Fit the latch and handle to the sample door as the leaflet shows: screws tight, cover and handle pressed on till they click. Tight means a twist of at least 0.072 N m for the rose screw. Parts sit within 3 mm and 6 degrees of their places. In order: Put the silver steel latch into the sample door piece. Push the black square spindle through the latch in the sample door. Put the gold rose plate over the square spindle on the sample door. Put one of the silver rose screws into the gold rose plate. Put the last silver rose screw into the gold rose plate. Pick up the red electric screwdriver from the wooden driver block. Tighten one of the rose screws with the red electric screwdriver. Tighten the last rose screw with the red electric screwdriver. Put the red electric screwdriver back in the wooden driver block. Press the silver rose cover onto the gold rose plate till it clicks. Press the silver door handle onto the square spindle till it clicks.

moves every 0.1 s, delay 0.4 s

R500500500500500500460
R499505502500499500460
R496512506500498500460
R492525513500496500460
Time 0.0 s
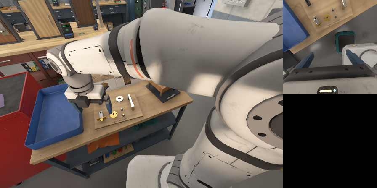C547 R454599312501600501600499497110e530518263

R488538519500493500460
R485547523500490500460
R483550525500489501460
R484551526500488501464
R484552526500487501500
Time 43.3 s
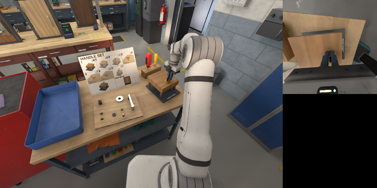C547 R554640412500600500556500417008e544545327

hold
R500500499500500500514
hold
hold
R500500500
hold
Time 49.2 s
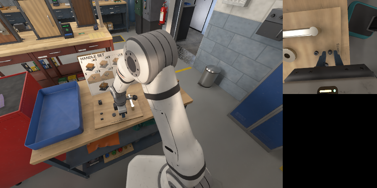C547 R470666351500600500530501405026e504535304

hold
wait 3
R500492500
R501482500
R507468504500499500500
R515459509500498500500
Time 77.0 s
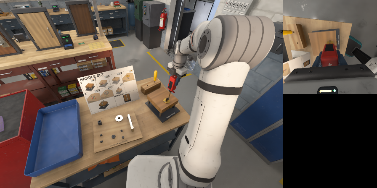C547 R553626385500600501556500417042e542527302

hold
R499510500
hold
hold
R500509500
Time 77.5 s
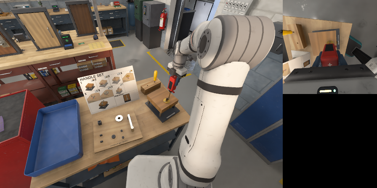C547 R553626385500600500556500417041e542527302

hold
hold
hold
hold
R500501499
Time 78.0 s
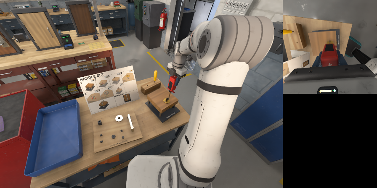C547 R552626385501600500558500418042e542527302

R500492500
R498478502
R495465507
R484463521
R474485534
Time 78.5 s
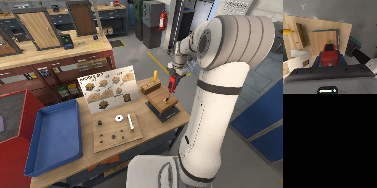C547 R552626384500600500558500418042e542527300

R468503548
R467508550500499500500
R467508545
R467509544
R468512547
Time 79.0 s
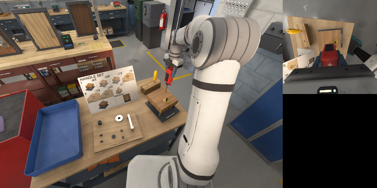C547 R542617400500600499556499417042e539531308

R468514547
R469515545
R471517541501499500500
R476521535
R482522526
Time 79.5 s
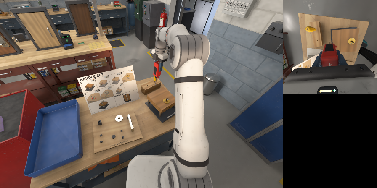C547 R527622422500600499556499417042e532548330

R490517514
R496510505
R499505501
R500502500
hold
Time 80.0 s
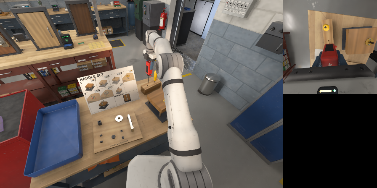C547 R516632437501600500557499418042e526569345

hold
hold
hold
hold
R500503499
R500507499500500501500
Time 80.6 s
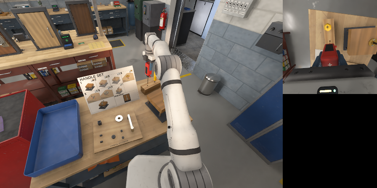C547 R516634438500600500557500418042e526570346

R500510499
R500510500
R500510499
R500511499
R500514499
R500519499
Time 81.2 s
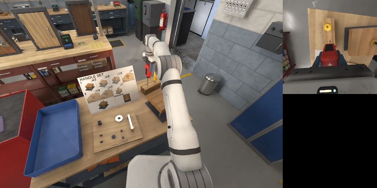C547 R516639438499600500557500418042e526570346

R500525500
R500524500499501500500
R500519499
R500513499
R500509499
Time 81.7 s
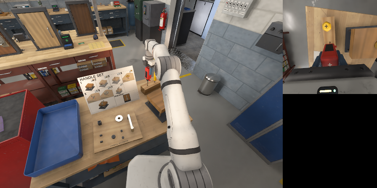C547 R516647438500600500557500418042e526572347

R500506499
R500503499
hold
hold
R500501499500500500522
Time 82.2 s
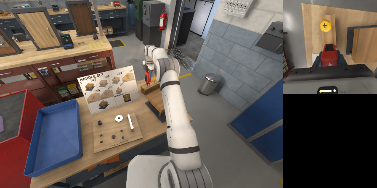C547 R516655438500600500556500417042e526574348

R500500500
hold
hold
hold
hold
hold
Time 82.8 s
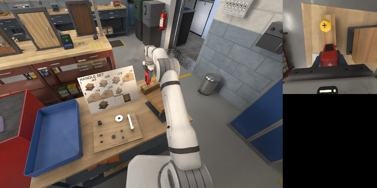C547 R516655438500600500556500417051e526574348

R500492500
R500482500
R500471499
R499465498500498500510
R496460496500493500500
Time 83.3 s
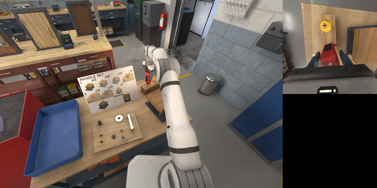C547 R516653438500600500556500417064e526574348

R491459493500487500500
R484469487500483500500
R476483481500481500500
R469498475500480500500
R464507472500480500500
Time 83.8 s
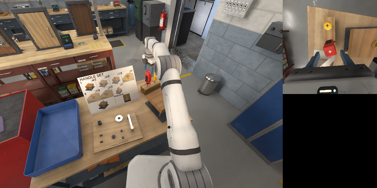C547 R514636437500600500564500423074e526568345

R462514468500482500500
R462519465500483500500
R463520462500483500500
R465520460500483500500
R468519458500483500500
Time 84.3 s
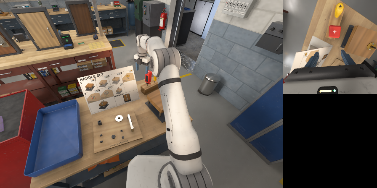C547 R498635425500600500586500449074e519557336

R470518456499482500500
R472517454499482500500
R474517452500482501500
R477517451500482501500
R478517450500481500500
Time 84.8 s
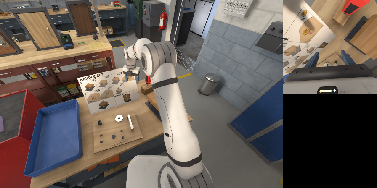C547 R481646404500600500597500477074e511548325

R479519452500481500500
R481521454500481500500
R484525458500481500500
R485528463500481500500
R486536468499481500500
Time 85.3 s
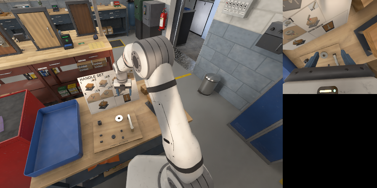C547 R468655380500600500599500511074e505541314

R488541473499482500500
R493541482500484500500
R496535490500487500500
R499525495500492500500
R499515498500496501500
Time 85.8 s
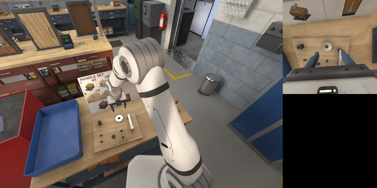C547 R461671361500600500590500543074e497543312

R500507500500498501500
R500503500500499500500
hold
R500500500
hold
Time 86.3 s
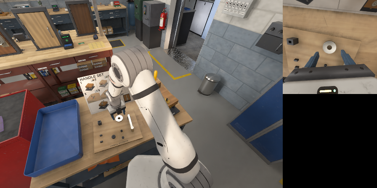C547 R459683358500600500583501555074e492549316

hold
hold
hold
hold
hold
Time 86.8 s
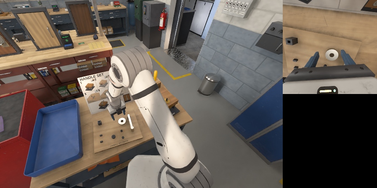C547 R459683358500600500583500556074e492549316

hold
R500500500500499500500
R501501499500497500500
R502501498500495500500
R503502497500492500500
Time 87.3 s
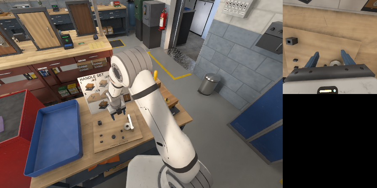C547 R459683358500600500583500556074e492549316

R503503497500490500500
R504504496500489500500
R504503496500489500500
R504503496500489500500
R504503496501489500500
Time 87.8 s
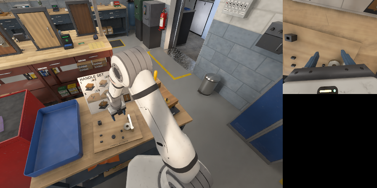C547 R460684358500600500577500564074e492549316

R504504496501488500500
R504503496500488500500
R504503496500489500500
R504505497500490500500
R502510497500493500500
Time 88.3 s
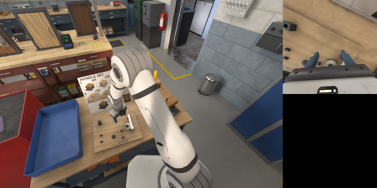C547 R462686355500600500562500578074e492549316

R501515498
R500515499
R500512500
R501506500
hold
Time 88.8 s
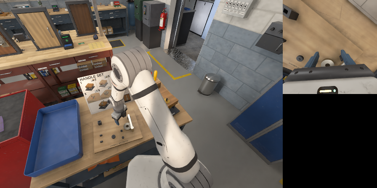C547 R464690354500600500550500586074e491551317

R500500500
R500500500500500500460
R500500500500500500460
R500499500500500500460
R500499500500500500460
R500500500500500500460
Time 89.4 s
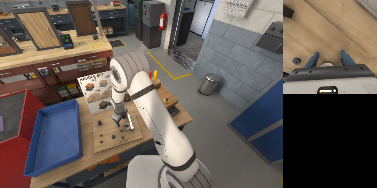C547 R464694354500600500550500586074e490553319

R500500500500500500460
R500500500500500500462
hold
hold
hold
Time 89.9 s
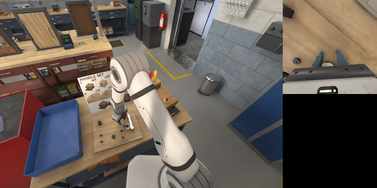C547 R464694354500600500550500586034e490553319

hold
hold
hold
hold
R500500500500500500540
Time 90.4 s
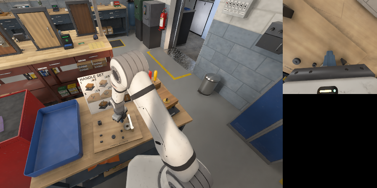C547 R464694354500600500550500586000e490553319

R500500500500500500540
R500500500500500500540
R500499500500500500540
R500499500500500500540
R500500500500500500540
R500500500500500500540
R500500500500500500539
hold
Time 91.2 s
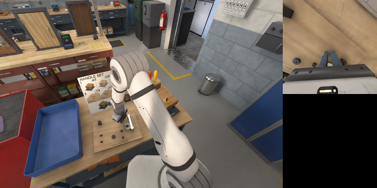C547 R464694354500600500550500586022e490553319

hold
hold
hold
R500497500
R500491500
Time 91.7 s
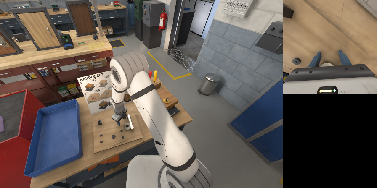C547 R464694354500600500550500586067e490553319

R500484499
R500479499
R500479500
R500485500
R500492500
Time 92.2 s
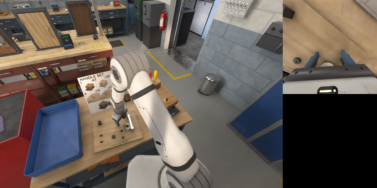C547 R464691354500600500550500586074e491551317

R500497500
R500498500
hold
hold
hold
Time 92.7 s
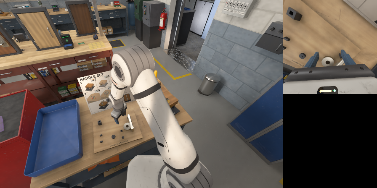C547 R464684354500600500550500586074e494547314

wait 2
R500497500500497500500
R501494499500493500500
R503490497500488500500
R505489496500484500500
R507490494500481500500
R509493493500480500500
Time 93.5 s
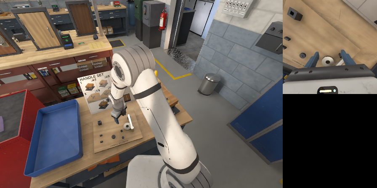C547 R464683354500600500548500588074e494546314

R512497491500479500500
R513499490501479500500
R514502488500480500500
R514503488500480500500
R513504490500480500500
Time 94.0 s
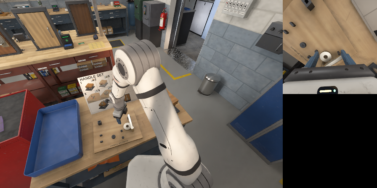C547 R468679351500600500515500599074e498542311

R511505492500480500500
R510507492500483500500
R508509494500486500500
R505508496500490500500
R502505499500494500500
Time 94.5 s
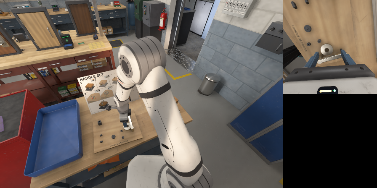C547 R474680346500600500483500599074e500540309

hold
R500501500500499500500
hold
hold
R500500499
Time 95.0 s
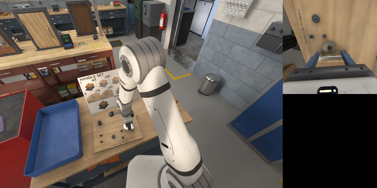C547 R477683344500600500464500593074e500541311

hold
hold
hold
R498506499
R496513499501500499500
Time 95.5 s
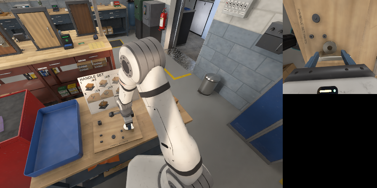C547 R477684343499600500464500593074e499541311

R496519499
R497519500
R499517499
R500513500
R500507500
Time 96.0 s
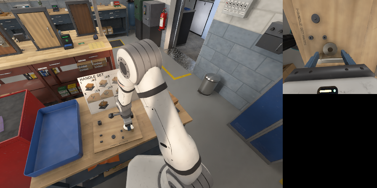C547 R475689343501600501464500593074e497544313

R500502500
hold
R500500499500500500460
R500500500500500500460
R500500500500500500460
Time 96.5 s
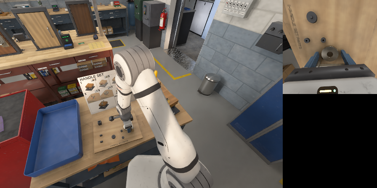C547 R475694343500600501464499593074e494548316

R500500500500500500460
R500500500500500500460
R501500500500500500490
R501500500500500500490
R500500500500500500490
hold
